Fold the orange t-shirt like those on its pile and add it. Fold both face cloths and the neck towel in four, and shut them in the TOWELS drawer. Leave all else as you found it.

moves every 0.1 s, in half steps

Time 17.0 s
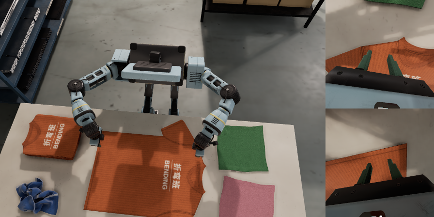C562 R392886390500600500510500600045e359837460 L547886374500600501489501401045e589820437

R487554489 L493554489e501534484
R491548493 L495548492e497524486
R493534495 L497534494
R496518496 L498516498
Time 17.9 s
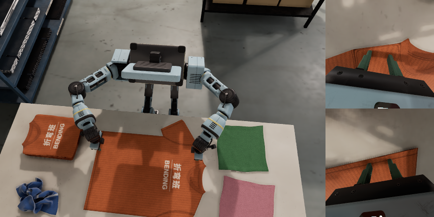C562 R390896388500600500510500599045e359841459 L546896372500600500490500401045e588825434

R500506500 L500504500
R500506500 L500506500
R500506500 L500506500
R500508500 L500508500
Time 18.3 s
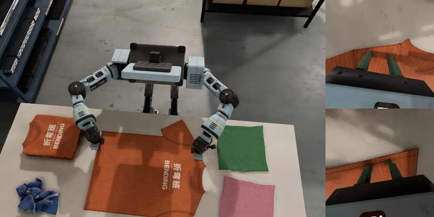C562 R390897388500600500510500599045e359841459 L546897372500600500490500401045e588826434

R500508500 L500508500
R500508500 L500508500
hold
R500508500
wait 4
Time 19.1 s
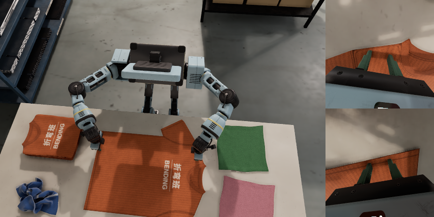C562 R390897388499600500511500599045e358842459 L546897372500600499490499401045e588826434

R500508500500500498493 L500506500502500500493
hold
R500508500502500500500 L500506500502500500490
hold
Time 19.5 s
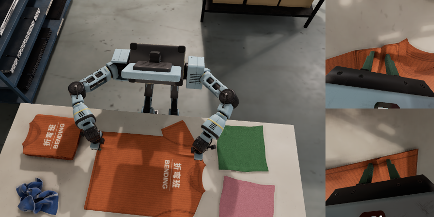C562 R390897388500600499511501599038e358842459 L546897372500600500490500401031e588826434

L500508502500500500509
hold
hold
R500508500502500500503
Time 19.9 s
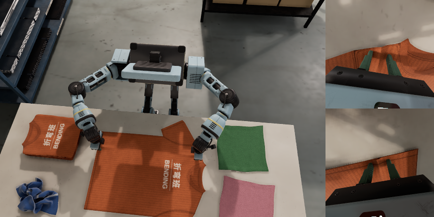C562 R390897388500600499511501599038e358842459 L546897372500600499490499401040e588826434

R500508500502500500497 L502506500502500500494
hold
hold
L500508500
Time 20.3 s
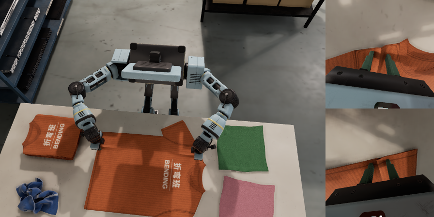C562 R390897388500600500511500599035e358842459 L546897372500600500490500401034e588826434

R500508500500500500494 L500508500500500500496
hold
R498508500502500500496 L502506500502500500495
hold
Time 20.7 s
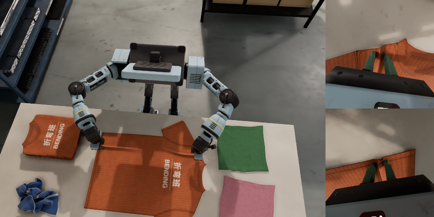C562 R390897388500600500511500599026e358842459 L546897372499600500490500401025e588826434

R500508500502500500495 L500508500502500500496
hold
R500508500500500500495 L500508500500500498494
hold
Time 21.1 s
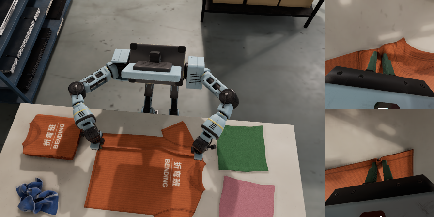C562 R390897388500600499511501599016e358842459 L546897372500600499490499401016e588826434

R498510500502500500495 L502508502502500500496
hold
R500508500502500500497 L502506500502500500496
hold
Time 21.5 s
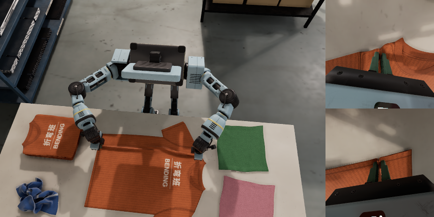C562 R390897388500600500510500599009e358842459 L546897372500600500490500401008e588826434

R498508500500500500497 L500508500500500500497
hold
hold
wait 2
L502508500502500498490
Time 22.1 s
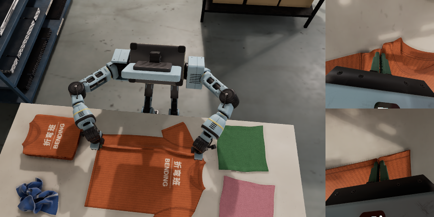C562 R390897388501600499510501599004e358842459 L546897372499600499490499401004e588826434

hold
L500506500
R500510502502500502500
hold
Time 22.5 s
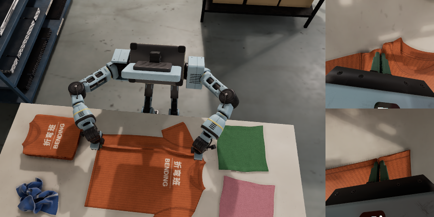C562 R390897388500600499510501599004e358842459 L546897372500600500490500401003e588826434

R498508500 L500508500
hold
hold
hold
hold
L502506500
hold
R498510500
L500508500
R498508500
hold
hold
hold
hold
hold
L502506500
R498510500
hold
R498508500 L500508500
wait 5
R498510500
hold
L500506500
R498508500
hold
L500508500
hold
hold
hold
R498510500
L502506500
hold
R498508500 L500508500
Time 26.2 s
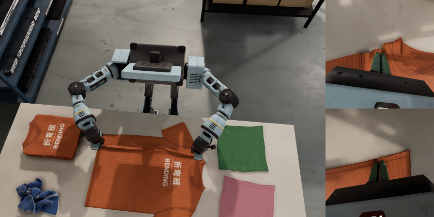C562 R390897388500600500510500599004e358842459 L546897372500600500490500401003e588826434

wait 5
R498510500
hold
L500506500
R498508500
hold
hold
R498500500 L502498500
R498488502 L502488502
R498472502 L502472502
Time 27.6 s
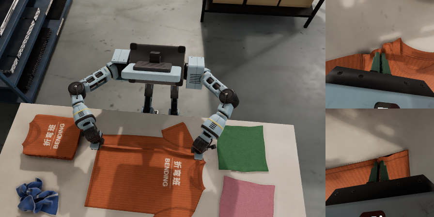C562 R390896388500600500510500599004e358842459 L546895372500600500490500401003e588825434

R498456504 L502456502
R498444504 L502446504
R499440506 L503442508
R501440508 L503440508
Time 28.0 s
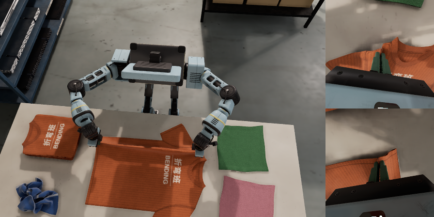C562 R389883389500600500510500599004e358838460 L546883373500600500490500401003e588820437

R501442510498500500500 L503440510498500500500
R501442512496500500500 L501442512496500500500
R502442518494500501500 L501444516494498501500
R502442520492500501500e492472521 L502444520492500501500
